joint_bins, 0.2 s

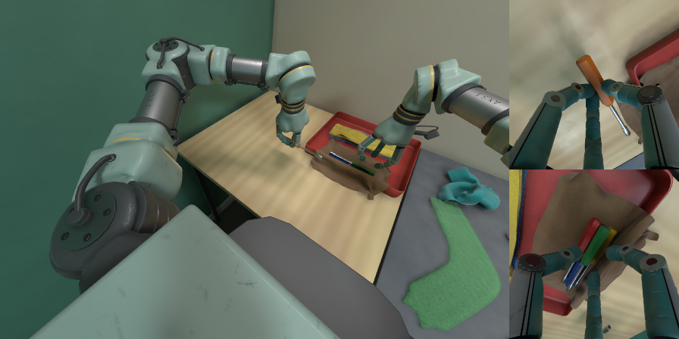R joints 98 0 -100 48 -110 106 15, 619 -1 79, -1 2 -100, -100 3 1, 36, tips 0 -26 146, 22 13 147, -23 13 147. L joints 103 49 -98 113 -124 99 34, 508 241 92, 23 0 -97, 97 -1 23, 7, tips 0 19 146, 6 -5 147, -6 -6 146. Torso joints 251. Base. Camera 85 52 482, 49 41 -77, 64 -77 0

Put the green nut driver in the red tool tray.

130 143 129 154 121 116 143 65 128 128 128 128 128 128 128 128 128 126 116 129 113 134 129 123 6 128 128 128 128 128 128 128 128 128 128 128 128 128
